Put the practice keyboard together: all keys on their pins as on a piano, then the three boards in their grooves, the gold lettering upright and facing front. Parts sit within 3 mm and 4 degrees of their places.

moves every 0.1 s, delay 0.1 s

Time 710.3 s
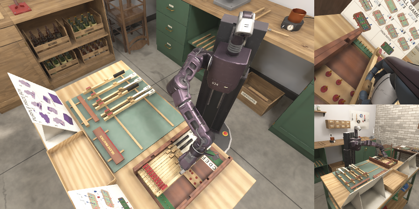C552 R541722324499600501423500436011t514522591i515555592m506538554r492535548l482534544e530656396

R501508500
R501509500
R501510501499500501500
R502509501499500502500
R502506501
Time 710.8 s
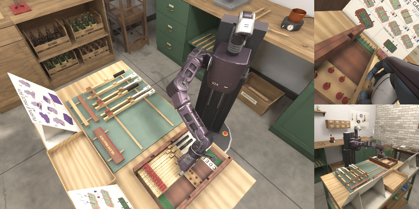C552 R541727324498600501423499436011t514522591i515555592m506538554r492535548l482534544e531659396

R501501501499500501500
hold
R501500500
Rt500502499i500496498
Rt500501500i500498500
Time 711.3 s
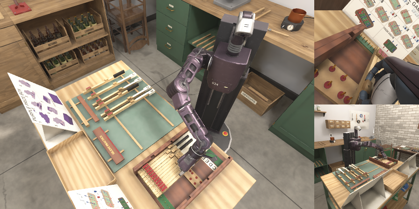C552 R541727324497600500423498436011t514522591i515555592m506538554r492535548l482534544e531659396

Rt500499500i500501500
Rt500496500i500503500
Rt500494500i500505500
Rt499492500i499509500m500499504r500500502l500499502
Rt499495500i499507500m500499506r500500503l501498503
Rt499498500m500499506r500499503l500499504
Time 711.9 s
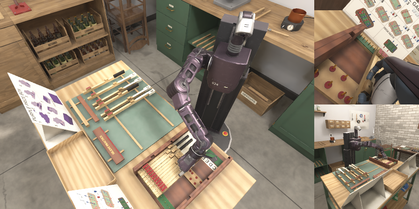C552 R541728324497600500423498436022t514515591i514563592m506537556r492535549l482534545e531659396

Ri499500500
Rt500501500m499500502r499500502l500500502
R501497501r500500502
R501489501m500500501r500500502l500500501
R499481503r500500502l500500501
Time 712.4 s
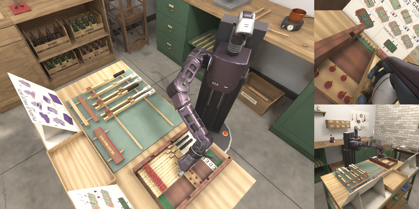C552 R541727324497600500423498436023t513514591i513564592m505536562r492534553l482533549e530658396

R491477513
R483478526
R475486537
R470495544e462485534
R468500548501500499500e462489538
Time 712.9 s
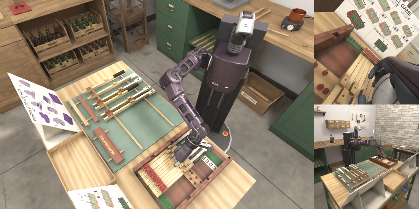C552 R530717338497600500423498436023t513515591i513564592m505536562r492534555l482533550e516649408

R467501548r500499501e464493541
R467501548e467497543
R468500548e469498547
R468500548e472499550
R469501547e476502551
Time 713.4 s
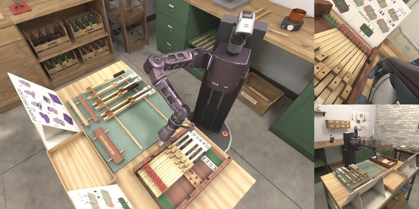C552 R514718361498600500423498436023t513515591i513564592m505536562r492533556l482533550e498647432

R469501547e478507556
R468500547e482510559
R469500547e486517562
R469500547500500499500e491526566
R469500546e497532567
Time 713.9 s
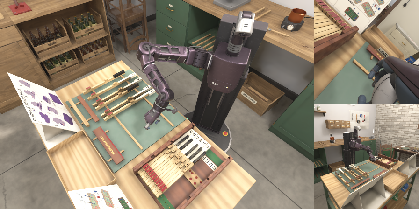C552 R495718389499600500423499436023t513515591i513564592m505536562r492533556l482533550e489655465

R468500546e504533566
R468501547
R468500547
R468500546
R468501546
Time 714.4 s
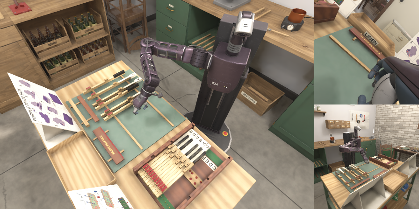C552 R479718412499600500423499436023t513515591i513564592m505536562r492533556l482533550e496671497

R468501546
R468500546
R469500546
R469500546e520511522
R468500545501500500500e517510517
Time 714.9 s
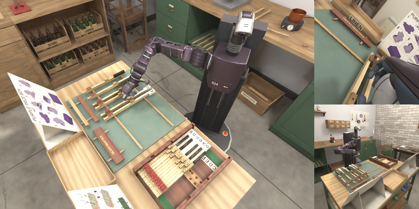C552 R460719439500600500423499436023t513515591i513564592m505536562r492533556l482533550e508680515

R468501545e513508512
R470506543e510505509
R474511538e506504505
R483515524e503504502
R492518511500500500500e502503501
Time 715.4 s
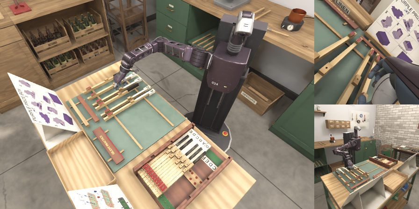C552 R446722459500600500423500436023t513515591i513564592m505536562r492533556l482533550e513683519

R498512502e500503499
R500504500
hold
hold
hold
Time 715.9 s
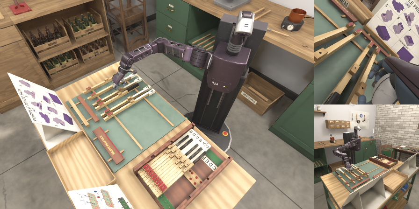C552 R445726461500600500423500436023t513515591i513564592m505536562r492533556l482533550e513684519

hold
R501500498
R501500497
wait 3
R500505500t501505500i501495500
R500510500501499501500
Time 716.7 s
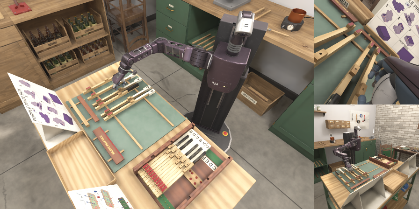C552 R445727460500600500423500436021t513516591i514563592m505536562r492533556l482533550e513684519

R500510500i501495500
R501507500500500500500t500502500i500495500
R501504499t500502500i500495500
Rt500502500i500495500
Rt501503500i501495500
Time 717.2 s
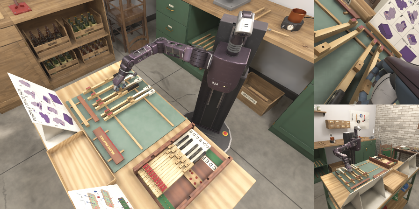C552 R444731460500600500424500435012t514521591i514555592m505536562r492533556l482533550e513684518

Rt500501499i500498499r500500499
Rt500503498i501496497m500500498r500500498l500500498
Rm500500497r500500497l501500498
Rt500505498i501495498
Rt500504499m500500497r500500498l501501498
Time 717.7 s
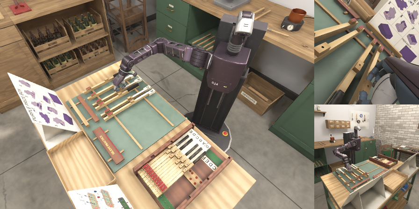C552 R444731460500600500424500435011t514522590i515555591m506536559r492533553l482533548e513684518

R501498500r500500498l500500498
R501490500i501494498m500500497r500500498l500500498
R501481499
R502471497m500500498r500501498l500501498
R504464494e497496498
